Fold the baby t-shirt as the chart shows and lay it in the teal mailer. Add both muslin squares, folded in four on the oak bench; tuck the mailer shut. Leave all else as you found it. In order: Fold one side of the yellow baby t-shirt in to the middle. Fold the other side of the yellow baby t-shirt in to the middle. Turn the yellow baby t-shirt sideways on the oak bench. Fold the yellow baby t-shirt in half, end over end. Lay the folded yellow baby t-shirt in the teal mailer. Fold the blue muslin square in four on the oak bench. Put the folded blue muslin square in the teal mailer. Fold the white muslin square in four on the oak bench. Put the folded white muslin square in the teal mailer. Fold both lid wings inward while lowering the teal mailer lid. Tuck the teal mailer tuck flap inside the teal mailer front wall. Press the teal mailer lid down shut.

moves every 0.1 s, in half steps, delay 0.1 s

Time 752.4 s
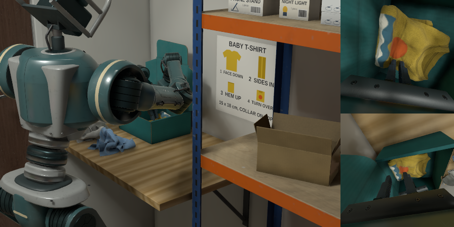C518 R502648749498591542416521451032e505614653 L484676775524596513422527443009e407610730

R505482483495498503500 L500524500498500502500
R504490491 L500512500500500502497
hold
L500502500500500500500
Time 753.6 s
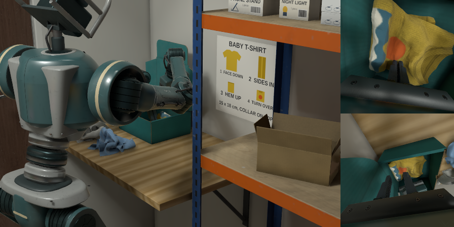C518 R503645747497592540416519450032e506614652 L484679774523597512422526443008e409611729

hold
L500504500
L502506500
L502506500
hold
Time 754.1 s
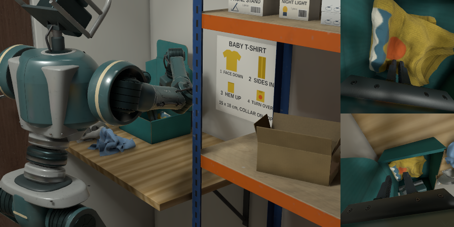C518 R503645747497592540416519450032e506614652 L485679775523597512422526443008e410611729

L500504500
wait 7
L498502498498498498500
L495502495496496497500
L493502493496494497500
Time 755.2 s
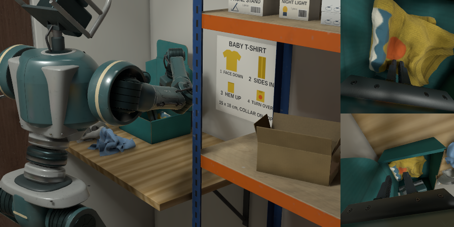C518 R503645747497592540416519450032e506614652 L484679774524596512423526442007e408612729

L493504493498494500500
L493504493498494500500
L494504491498494500500
R500500500 L493504493498494500500
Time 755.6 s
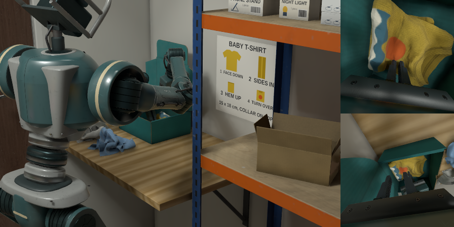C518 R503645747497592540416519450032e506614652 L483679772524596512426526438007e405612731

L493504493498494500500
L492504490498494500500
L491504492498494500500
L493504495498494500500
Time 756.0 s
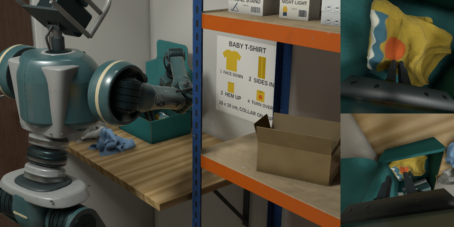C518 R503645747497592540416519450032e506614652 L482679771525596512429526434007e402612732

hold
hold
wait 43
L500492500502502500500
L500484500502504498500
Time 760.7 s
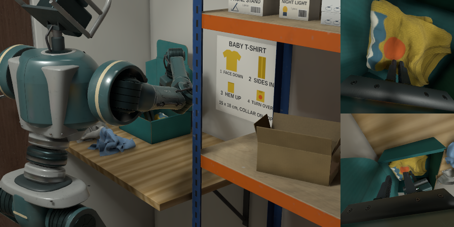C518 R503645747497592540416519450032e506614652 L481679771525596512430526434007e401612732

L502476500505504497500
L506470501507506495500
L508468502507506495500
L509470504507504495500
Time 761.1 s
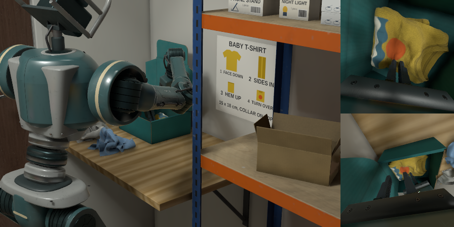C518 R503645747497592540416519450032e506614652 L482674770527595515428530438008e398610734

L519474506509504494500
L529478508509504494500
L533482508507502493500
L533486510509502494500
